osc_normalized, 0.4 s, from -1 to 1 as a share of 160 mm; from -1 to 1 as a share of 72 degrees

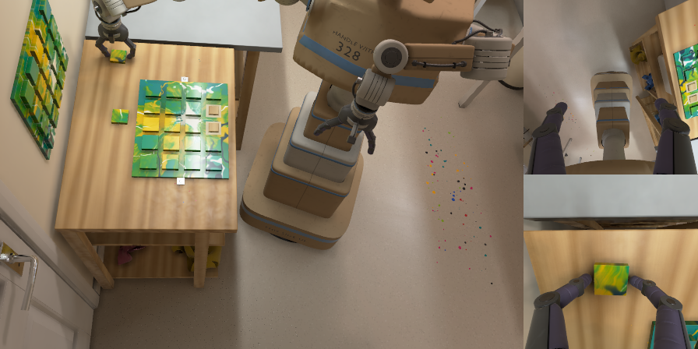R 129 -781 16, 0 0 -100, -30 95 0, 56, tips 0 -37 146, 0 36 146. L 346 -3 295, 0 0 -100, 0 -100 0, 126, tips 0 75 146, 0 -74 147. Base. Camera 1048 -154 1328, -45 -2 -89, -31 94 14

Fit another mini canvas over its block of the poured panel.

[0.000, 0.000, 0.000, 0.000, 0.000, 0.000, 0.44, 0.000, 0.073, 0.000, 0.000, -0.071, -0.002, 0.000, 0.000, 0.000, 0.000, 0.000, 0.000, -1.00, 0.000, 0.000, 0.000, 0.000, 0.000, 0.000, 0.000, 0.000, 0.000]
